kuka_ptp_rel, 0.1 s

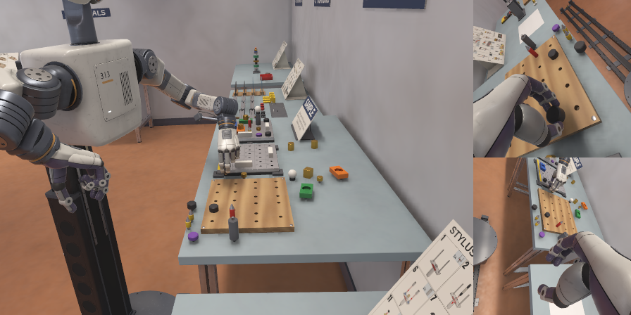R joints 62 113 -65 125 133 -67 -71, 295 -382 254, 0 1 -100, 26 97 1, 39, tips 15 20 124, 24 74 126, 6 74 125, -10 40 66, -22 39 59. L joints -3 59 -17 127 74 -63 -35, 359 220 57, 0 0 -100, -35 94 0, 22, tips 15 -29 124, 24 -66 125, 6 -66 124, -10 -41 57, -22 -42 51. Torso joints 791. Base. Camera 792 -872 589, -31 87 -39, 95 31 -5

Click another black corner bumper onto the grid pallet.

R: PTP_REL {A1 0.01, A2 0.02, A3 -0.05, A4 -0.04, A5 0.03, A6 -0.01, A7 -0.08}
L: PTP_REL {A1 0.47, A2 0.68, A3 1.50, A4 -2.36, A5 1.31, A6 0.34, A7 0.30}
L: GRIP(6.8)
L: SET_ring({ring_x 0.4, ring_y -1.7, ring_z -0.8})
